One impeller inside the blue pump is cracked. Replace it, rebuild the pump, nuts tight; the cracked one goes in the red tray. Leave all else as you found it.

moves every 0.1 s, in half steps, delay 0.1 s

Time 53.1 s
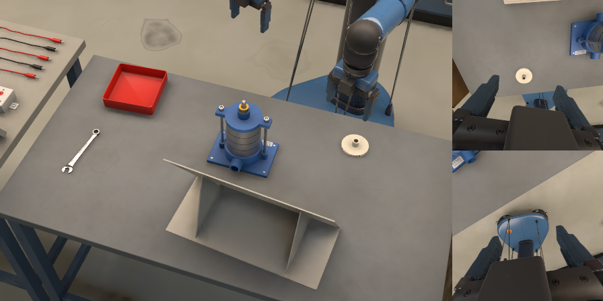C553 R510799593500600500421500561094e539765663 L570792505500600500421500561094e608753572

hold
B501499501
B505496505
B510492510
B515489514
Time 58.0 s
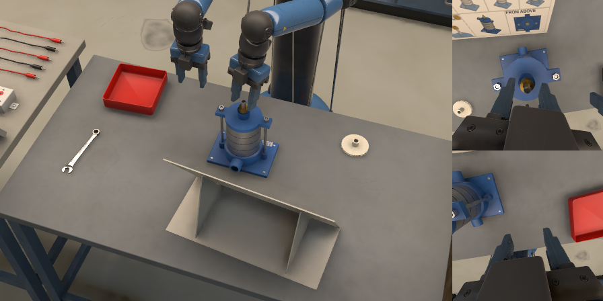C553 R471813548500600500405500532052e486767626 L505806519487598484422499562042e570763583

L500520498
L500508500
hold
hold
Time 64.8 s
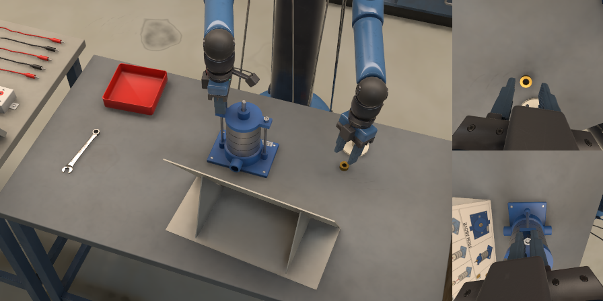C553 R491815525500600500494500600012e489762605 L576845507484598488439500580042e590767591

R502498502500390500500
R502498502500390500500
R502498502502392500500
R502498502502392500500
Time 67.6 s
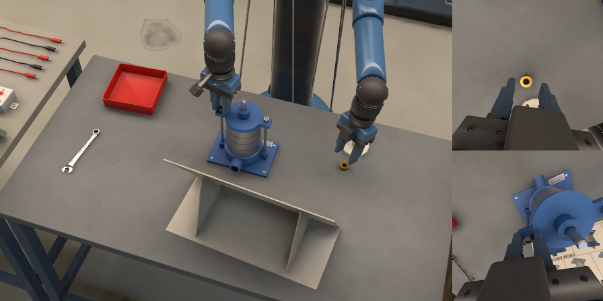C553 R491815525500600500579500439021e489762605 L576844507484598488439500580042e590767591

R500500502500614500500
R500500500500614502500
R500500500500612502500
R500498500500612500500
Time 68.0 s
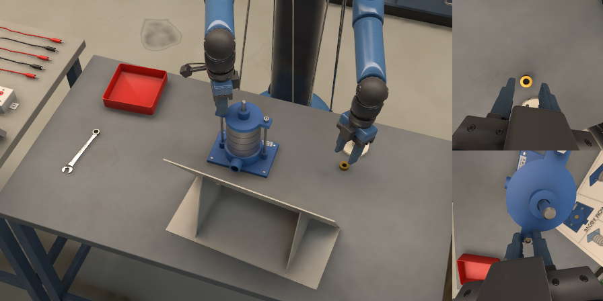C553 R491815525499600500494500400021e489762605 L576844507484598488439500580042e590767591

R500498500500614500500
R500500500500614500500
R500500502500614500500
R500500502500614500500
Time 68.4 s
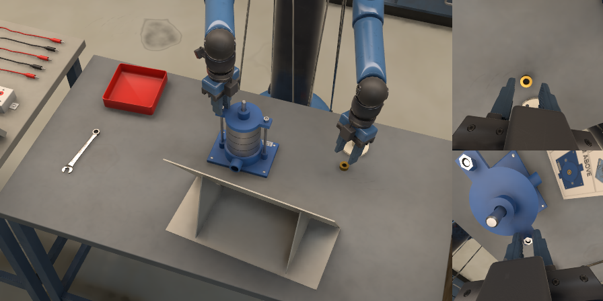C553 R491815525500600500419500441021e489762605 L576845507484598488439500580042e590767591

R500500500500612500500
R500500500500612500500
R500498500500614500500
R500498500500614500500
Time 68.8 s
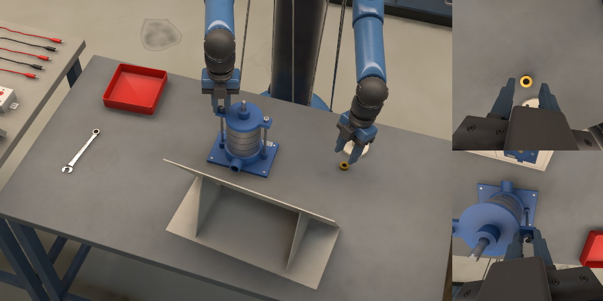C553 R491815525500600501403500524021e489762604 L576844507484598488439500580042e590767591

R500500500500614500500
R500500500500612500500
R500498500500612500500
R500498500500614500500
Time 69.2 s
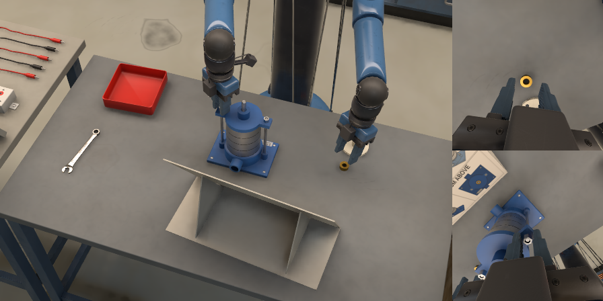C553 R491815525500600501456500590021e489761604 L576844507484598488439500580042e590767591

R500500500498614500500
R500500500498614500500
R500500502500614500500
R500500502500604500479
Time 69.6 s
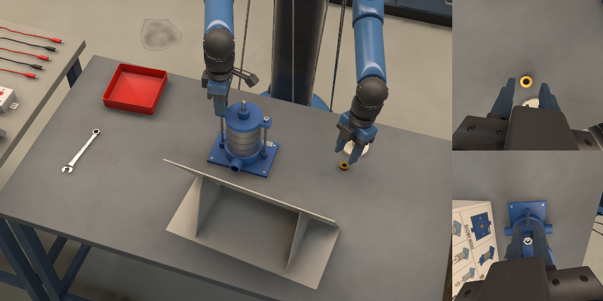C553 R491815525500600500530500595021e489762605 L576844507484598488439500580042e590767591

R500500500500564500500
R500500500500522500500
hold
hold
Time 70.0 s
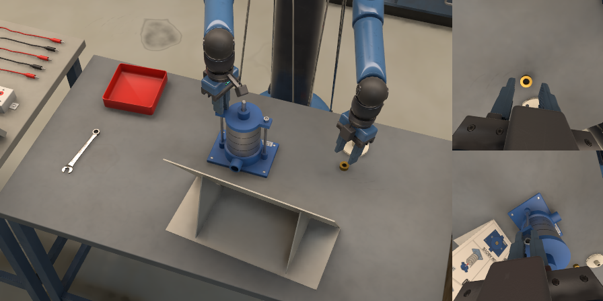C553 R491815525500600500565500576012e489762605 L576845507484598488439500580042e590767591

hold
R500498500500452500500
R500498500500402500500
R500498500500388500500
R502498502500388500500
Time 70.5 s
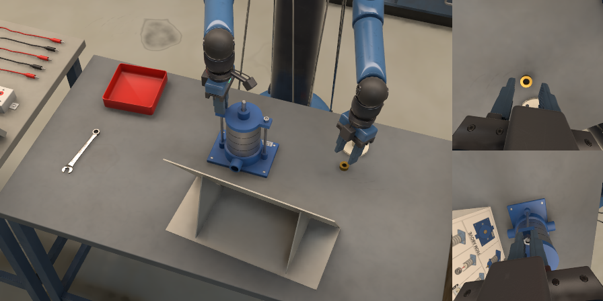C553 R491815525500600500512500599012e489762605 L576845507484598488439500580042e590767591

R502498502500386500500
R500498502500386500500
R500498502500386500500
R500498502500386500500
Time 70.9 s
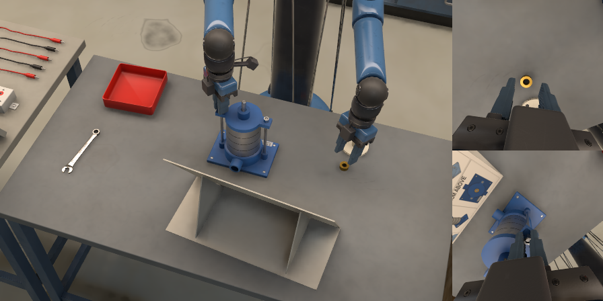C553 R491815525500600500432500573012e489762605 L576845507484598488439500580042e590767591

R500498502500386500500
R500498502500388500500
R500498502500388500500
R500498502500386500500
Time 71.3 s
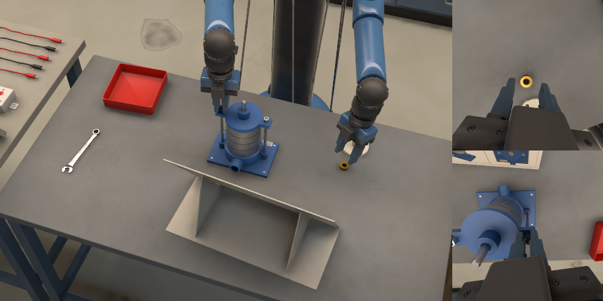C553 R491815525500600500400500495012e489762605 L576845507484598488439500580042e590767591

R500498502500386500500
R500498502500386500500
R500498502500386500500
R500498502500386500500
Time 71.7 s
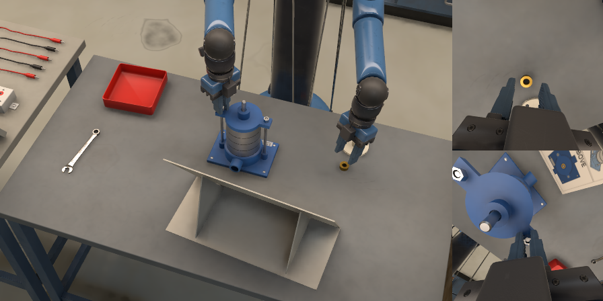C553 R491815525500600500440500420012e489762605 L576845507484598488439500580042e590767591

R500498502500386500500
R500498502500388500500
R500498502500388500500
R500498502500386500500
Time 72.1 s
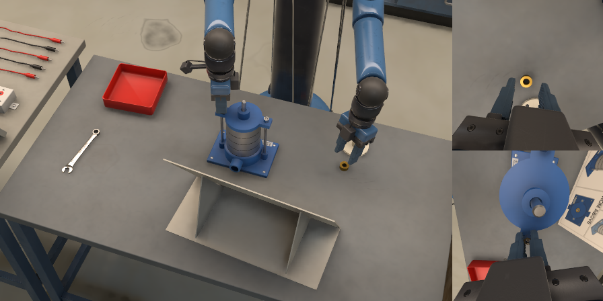C553 R491815525500600500522500402012e489762605 L576845507484598488439500580042e590767591

R500498502500386500500
R500498500500386500500
R500498500500386500500
R500498500500394500510
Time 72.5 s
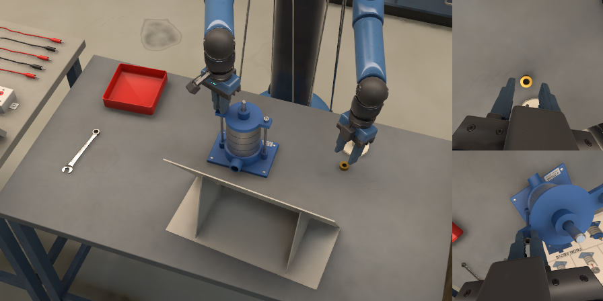C553 R491815525500600500589500455012e489762605 L576844507484598488439500580042e590767591

R500498500500436500509
R500498500500478500500
hold
hold
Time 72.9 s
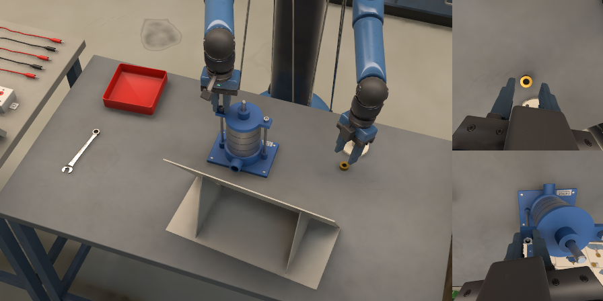C553 R491815525500600500598500482021e489762605 L576844507484598488439500580042e590767591

hold
R500500500500508500500
R500500500500548500500
R500500502500592500500
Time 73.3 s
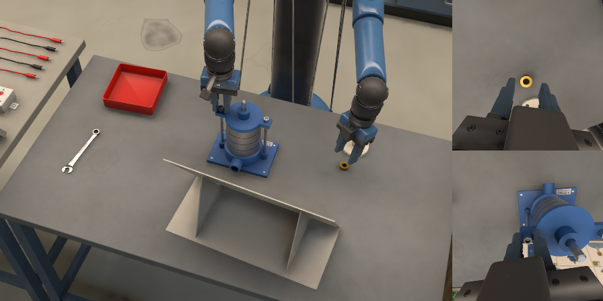C553 R491815525500600500594500467021e489762605 L576844507484598488439500580042e590767591

R500500502500610500500
R500500500500612500500
R500500500500614500500
R500500500500614502500
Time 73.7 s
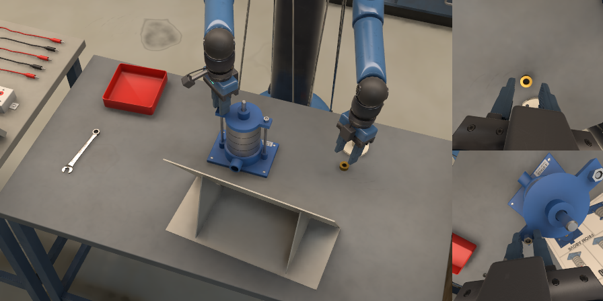C553 R491815525500600500537500407021e489762605 L576844507484598488439500580042e590767591

R500500500500614502500
R500498500500614500500
R500498502500614500500
R500500502500612500500
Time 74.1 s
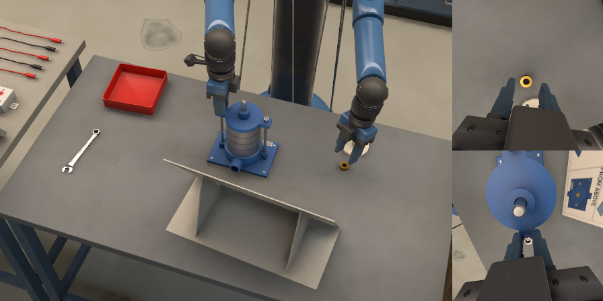C553 R491815525500600500462500408021e489762605 L576845507484598488439500580042e590767591

R500500500500612500500
R500500500500614500500
R500500500500614500500
R500500500500614500500
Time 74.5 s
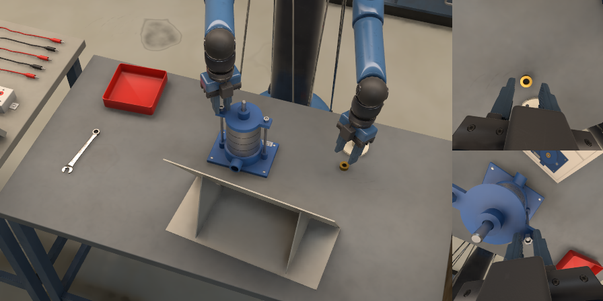C553 R491815525500600500402500481021e489762604 L576844507484598488439500580042e590767591

R500498500500612500500
R500498500500614500500
R500500500500614500500
R500500500500614500500
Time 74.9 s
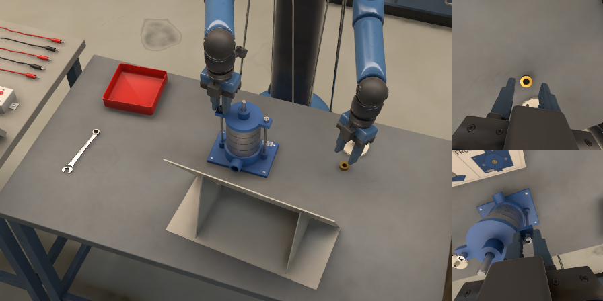C553 R491815525500600501422500563021e489761604 L576844507484598488439500580042e590767591

R500500500500614500500
R500498500500612500500
R500498500498612500500
R500500500498614500500
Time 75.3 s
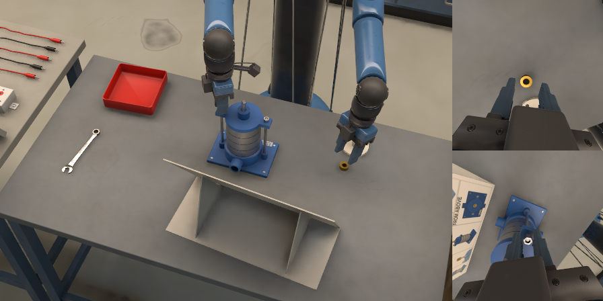C553 R491815525500600500497500600021e489762605 L576845507484598488439500580042e590767591

R500500502500614500500
R500500502500606500479
R500500500500564500500
R500500500500522500500
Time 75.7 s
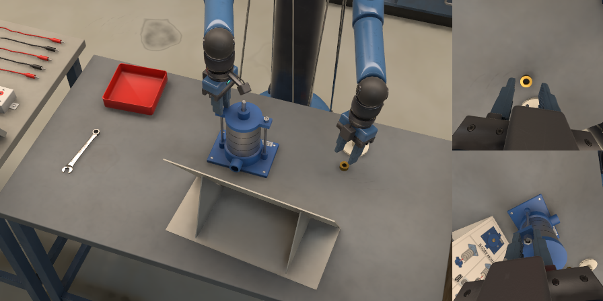C553 R491815525500600500564500577021e489762605 L576844507484598488439500580042e590767591

hold
hold
hold
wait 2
R500498500500452500500
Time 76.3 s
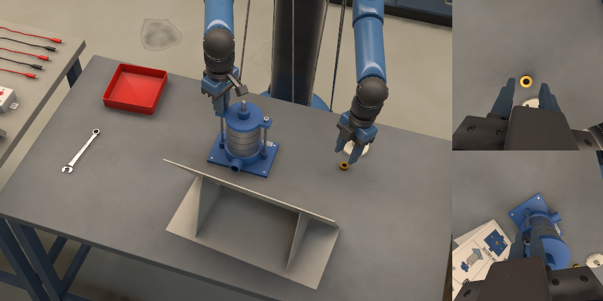C553 R491815525500600500565500576012e489762605 L576844507484598488439500580042e590767591

R500498500500402500500
R500498502500388500500
R500498502500388500500
R500498502500386500500
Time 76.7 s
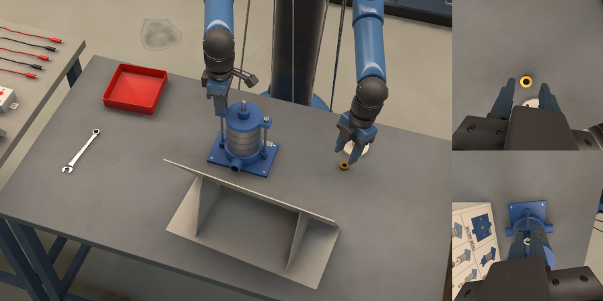C553 R491815525500600500502500600012e489762605 L576845507484598488439500580042e590767591

R500498502500386500500
R500498502500386500500
R500498502500386500500
R500498502500388500500
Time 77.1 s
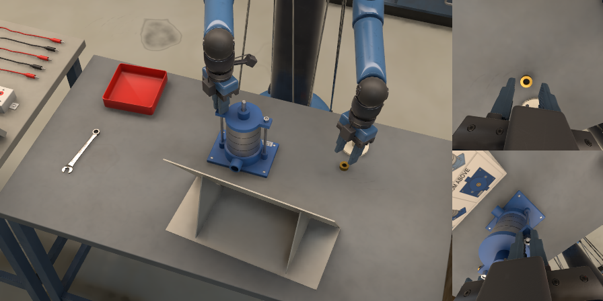C553 R491815525500600500424500565012e489762605 L576845507484598488439500580042e590767591

R500498502500386500500
R500498502500386500500
R500498502500388500500
R500498502500386500500
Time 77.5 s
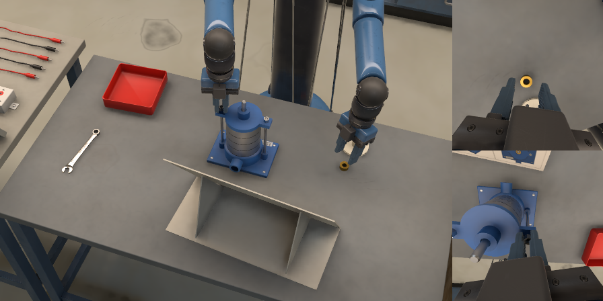C553 R491815525500600500401500484012e489762604 L576845507484598488439500580042e590767591

R500498502500386500500
R500498502500386500500
R500498502500386500500
R500498502500388500500
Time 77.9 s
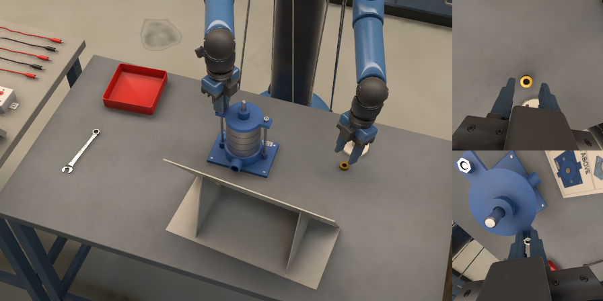C553 R491815525500600500449500414012e489762605 L576845507484598488439500580042e590767591

R500498502500388500500
R500498502500386500500
R500498502500386500500
R500498502500386500500
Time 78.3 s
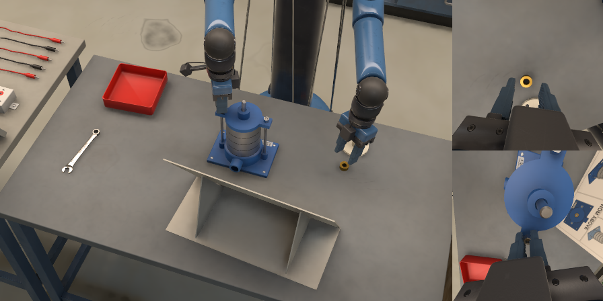C553 R491815525500600500533500406012e489762605 L576845507484598488439500580042e590767591

R500498500500386500500
R500498500500388500500
R500498500500396500510
R500498500500434500509
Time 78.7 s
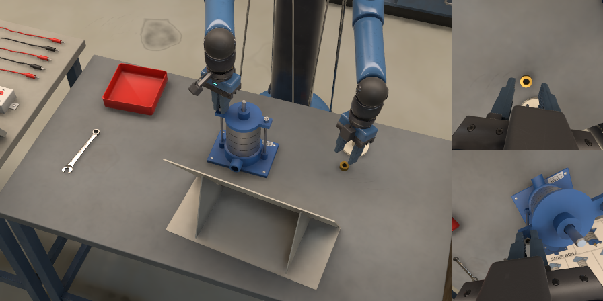C553 R491815525500600500589500454012e489762605 L576844507484598488439500580042e590767591

hold
R500498500500496500500
hold
hold
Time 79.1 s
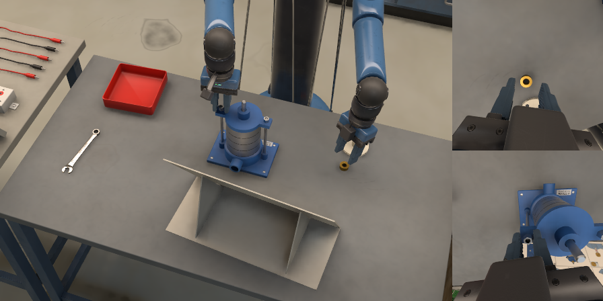C553 R491815525500600500598500482021e489762605 L576844507484598488439500580042e590767591

R500500502500510500500
R500500500500550500500
R500500500500590500500
R500500500500610500500
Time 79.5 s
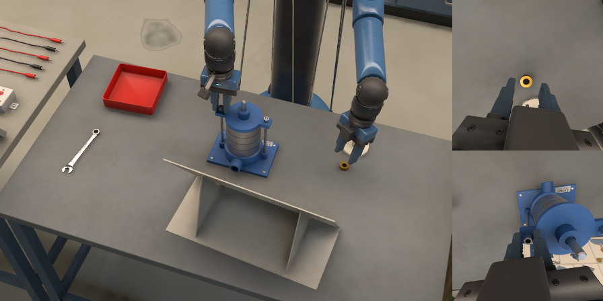C553 R491815525500600500590500457021e489762605 L576844507484598488439500580042e590767591

R500500502500614500500
R500500502500612500500
R500500500500612500500
R500500500500614500500
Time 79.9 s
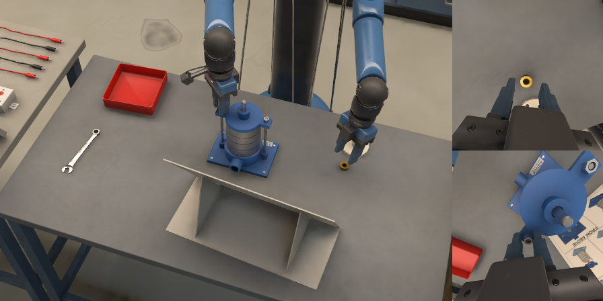C553 R491815525500600500537500407021e489762605 L576844507484598488439500580042e590767591

R500498500500614500500
R500498500500614500500
R500500500500614500500
R500500500500614500500
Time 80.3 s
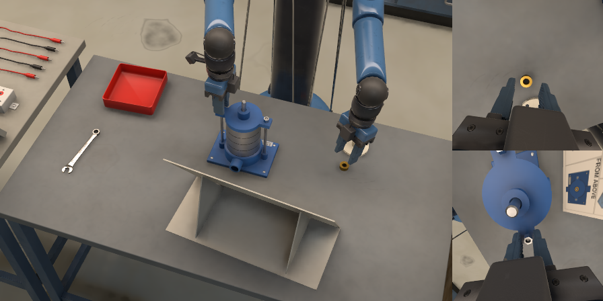C553 R491815525500600500452500412021e489762605 L576844507484598488439500580042e590767591

R500500500500612500500
R500500502500612500500
R500500502500614500500
R500498500500614500500
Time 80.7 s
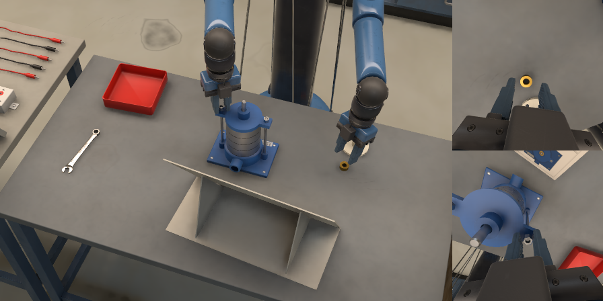C553 R491815525500600500402500480021e489762605 L576844507484598488439500580042e590767591

R500498500500614500500
R500500500500614500500
R500500500500614498500
R500500500500612498500
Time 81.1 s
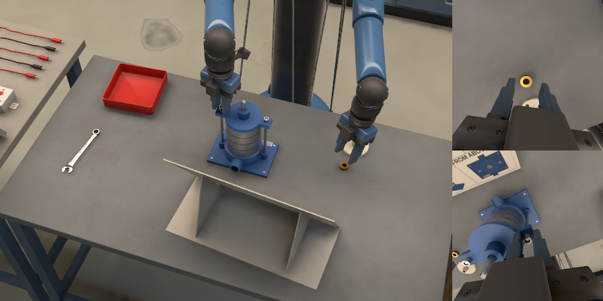C553 R491815525500600500429500571021e489762605 L576844507484598488439500580042e590767591

R500500500500612500500
R500500500500614500500
R502498500500614500500
R500498502500614500500
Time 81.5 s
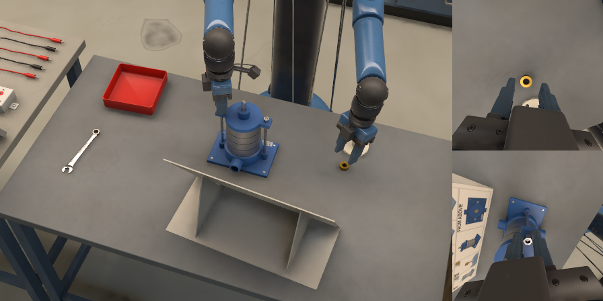C553 R491815525501600500509500600021e489762605 L576844507484598488439500580042e590767591

R500500500500606500479
R500500500500566500500
hold
hold
